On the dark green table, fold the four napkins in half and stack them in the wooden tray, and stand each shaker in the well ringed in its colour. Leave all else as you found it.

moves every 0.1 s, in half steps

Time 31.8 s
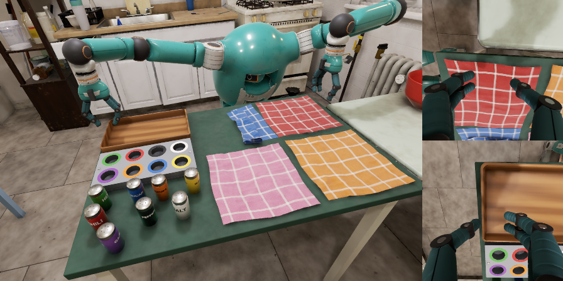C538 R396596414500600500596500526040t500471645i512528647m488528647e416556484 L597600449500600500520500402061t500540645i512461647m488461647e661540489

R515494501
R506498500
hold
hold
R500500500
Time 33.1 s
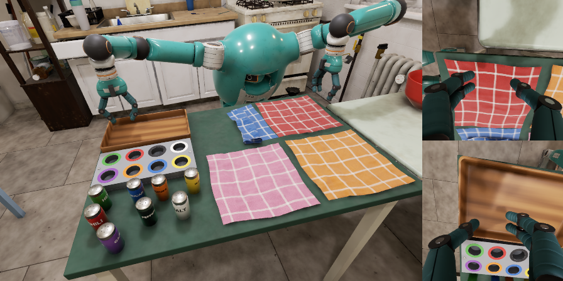C538 R411595416499600500592501540046t500468645i512531647m488531647e415557488 L597600449500600500520500402061t500540645i512461647m488461647e661540489

R556498508501484498500
R560498509500482500500
R566500509500480500500
R570500511501480498500
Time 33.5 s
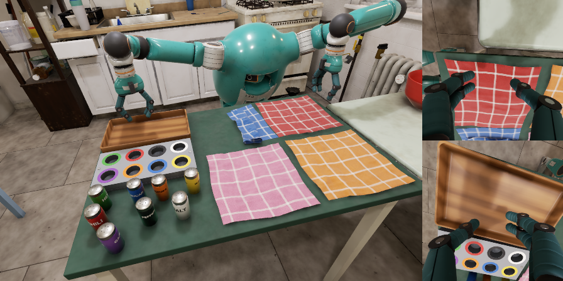C538 R425595418499600500585501553046t500468645i512531647m488531647e414557489 L597599449500600500520500402061t500540645i512461647m488461647e661540489

R572498511501480498500
R577498511500478500500
R578500511501476498500
R582500512503476499500
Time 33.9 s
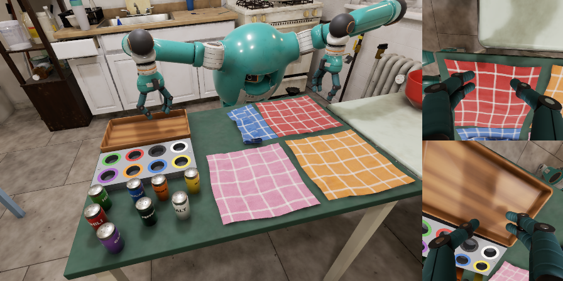C538 R442594421499600500575500566046t500468645i512531647m488531647e415556488 L597600449500600500520500402061t500540645i512461647m488461647e661540489

R584498513503476499500
R584500513500476500500
R584500513500476500500
R586500514501474498500
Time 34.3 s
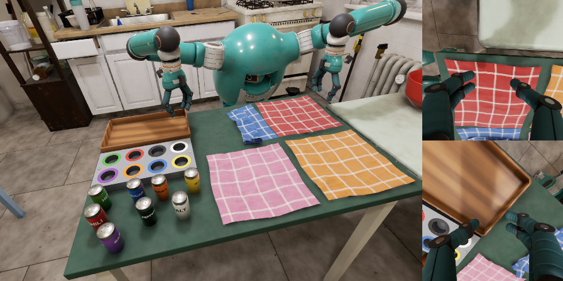C538 R459594423499600500563501578046t500468645i512531647m488531647e417555482 L597599449500600500520500402061t500540645i512461647m488461647e661540489

R590500515501474498500
R590500515501474498500
R590500513501474498500e528488454
R589500512501474498500
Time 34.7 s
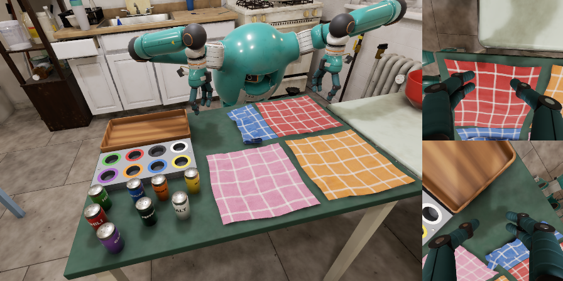C538 R482594427500600500544500590046t500468645i512531647m488531647e423554472 L597599449500600500520500402061t500540645i512461647m488461647e661540489

R586498514500474500500
R584502513500474500500 L500502500t500495500i500505500m500505500
R586504514501474498500
R584506513501476498500 L498504499t500495500i500505500m500505500
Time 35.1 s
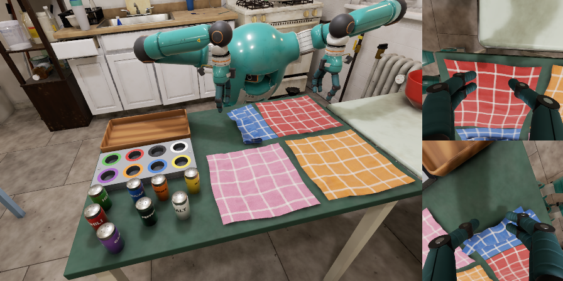C538 R498595429499600500527500596046t500468645i512531647m488531647e432552460 L597600449500600500520500402055t500536645i512464647m488464647e661540489

R580508514500478500500 L498506499t500496500i500505500m500505500
R576512512500478500500e552490456 L499508497t500492499i500506499m500506499
R574514512501478498500 L499508497t500498500i500503500m500503500
R570514511501480498500 L498510499t500491498i500507499m500507499
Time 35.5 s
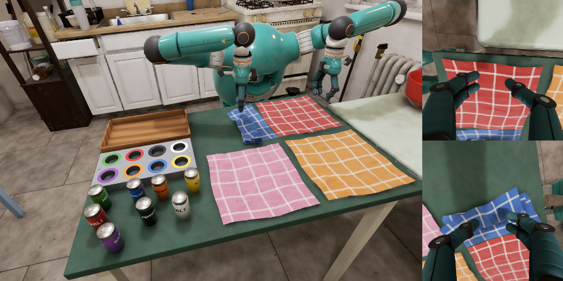C538 R516597432499600500510500600046t500468645i512531647m488531647e444550449 L597601449500600500520500402044t500530645i512470646m488470646e660541488

R568516510501480498500 L496510499t500502501i500499501m500499501
R564518511500480500500 L496510499
R561518512500482500500 L497510497
R556518510501484498500e550500476 L499510497i500499500m500499500
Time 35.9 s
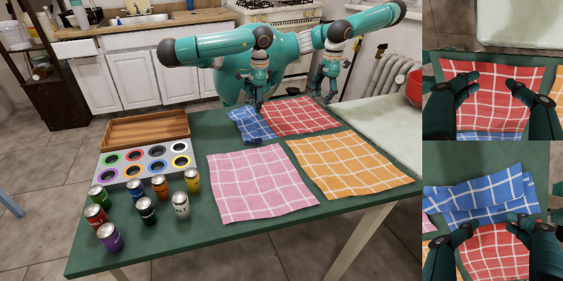C538 R532601435499600500494500600046t500468645i512531647m488531647e457551441 L596604448500600500521500402045t500532646i512469647m488469647e660541487

R552516509501486498500e546496482 L498508499
R548514507500486500500 L498508499
R544514508500486500500 L498508499
R538512506500490500500 L498506499
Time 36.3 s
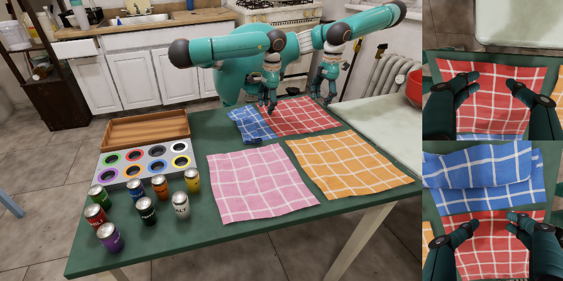C538 R541604437499600501484499599046t500468645i512531647m488531647e467551437 L596605448500600500520500402045t500532646i512469647m488469647e660542486

R532510504499492497500 L498504499
R524508504499492497500 L498504499
R512502502500496500500
R502500501
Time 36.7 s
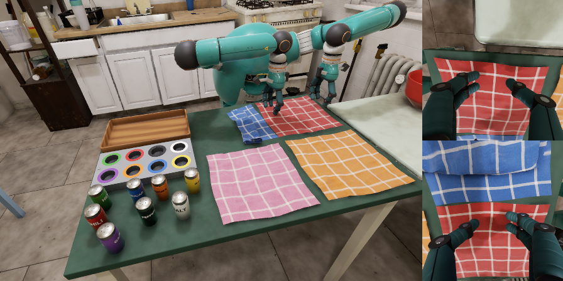C538 R546606437499600500479500598046t500468645i512531647m488531647e472552435 L595606448500600500520500402045t500532646i512469647m488469647e660542486

hold
hold
hold
R500502500 L501502498
R500506500 L501506498
